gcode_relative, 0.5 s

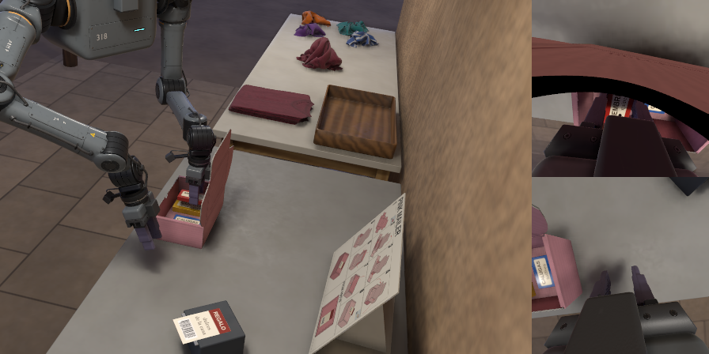R 477 -223 106, 30 16 -94, 46 -89 -1, 40. L 361 62 61, 0 0 -100, 46 -89 0, 44. Base. Camera 1333 -995 1013, -48 71 -51, 78 62 12

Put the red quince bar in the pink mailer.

T2 G91 G1 X-0.3 Y0.4 Z-22.4 A0.0 B0.0 C0.0 S59.2
